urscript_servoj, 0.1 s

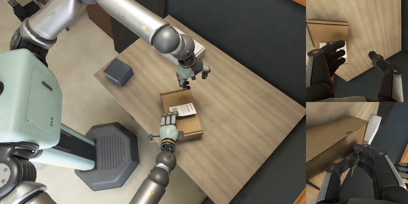R joints 78 51 -106 104 -9 14 47, 567 -27 120, 24 87 -43, -23 49 84, 0, tips 0 -6 145, 23 1 144, 0 7 148, -23 4 146. L joints 123 6 -128 74 -61 26 -18, 681 72 250, 26 2 -97, 96 5 26, 54, tips 0 37 145, 23 -35 146, 0 -35 147, -23 -35 146. Torso joints 734. Base. Camera 534 -319 967, -5 41 -91, 99 -13 -11
servoj([1.3698, 0.8902, -1.8421, 1.8184, -0.1531, 0.2450, 0.8250]) # right
rq_move(255) # right
set_thumb([0.000, -0.006, 0.145]) # right
set_index([0.023, 0.001, 0.144]) # right
set_middle([0.000, 0.007, 0.148]) # right
set_ring([-0.023, 0.004, 0.146]) # right
servoj([2.1463, 0.1090, -2.2298, 1.3001, -1.0575, 0.4491, -0.3156]) # left
rq_move(145) # left
set_thumb([0.000, 0.037, 0.145]) # left
set_index([0.023, -0.035, 0.146]) # left
set_middle([0.000, -0.035, 0.147]) # left
set_ring([-0.023, -0.035, 0.146]) # left
set_torso([0.734])
set_base([0.000, 0.000, 0.0000])

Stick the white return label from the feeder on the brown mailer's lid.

servoj([1.3698, 0.8897, -1.8421, 1.8170, -0.1531, 0.2462, 0.8252]) # right
set_thumb([0.000, 0.000, 0.142]) # right
set_middle([0.000, -0.005, 0.142]) # right
set_ring([-0.023, 0.002, 0.145]) # right
servoj([2.0791, 0.0499, -2.2300, 1.2662, -1.0287, 0.4094, -0.2718]) # left
rq_move(144) # left
set_index([0.023, -0.036, 0.147]) # left
set_middle([0.000, -0.036, 0.147]) # left
set_ring([-0.023, -0.036, 0.147]) # left
set_base([0.000, 0.000, -0.0001])
